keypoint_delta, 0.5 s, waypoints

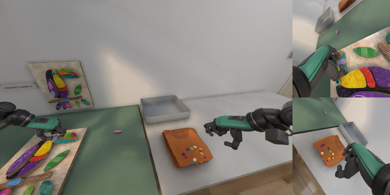R 283 339 257, 0 100 0, -61 0 79, 23, tips 17 21 107, 16 73 107, 6 43 74, -10 41 66, -21 39 59. L -460 421 334, 0 100 0, -92 0 -40, 7, tips 18 -31 106, 18 -63 107, 7 -44 64, -10 -41 57, -22 -42 52. Base. Camera 1288, 0 48 88, 100 1 0

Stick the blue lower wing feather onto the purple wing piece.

R500500500503500497497500504t500500500i500500500m500500499r500500500l500500500 L420494409502501506497501490t500497498i500503498m500500500r500500500l501500500 B500500500
